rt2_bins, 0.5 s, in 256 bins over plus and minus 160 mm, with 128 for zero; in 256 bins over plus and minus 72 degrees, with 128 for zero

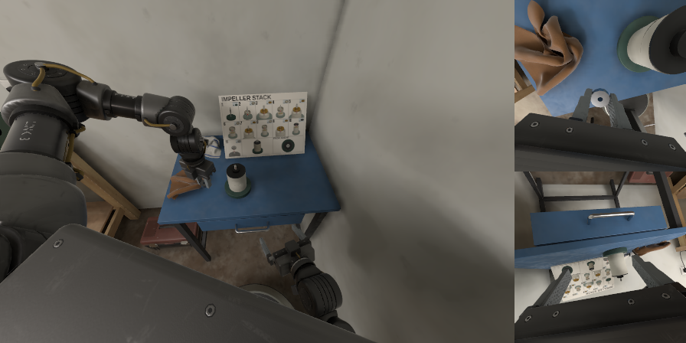R 346 19 870, 67 57 -47, -65 76 0, 110. L 435 338 918, 0 0 -100, -12 -99 0, 30. Base. Head 18 50. Camera 123 24 1455, 61 20 -77, 31 -95 0

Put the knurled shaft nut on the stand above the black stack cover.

0 128 128 128 128 128 128 0 160 96 174 128 128 128 198 128 128 128 128 128
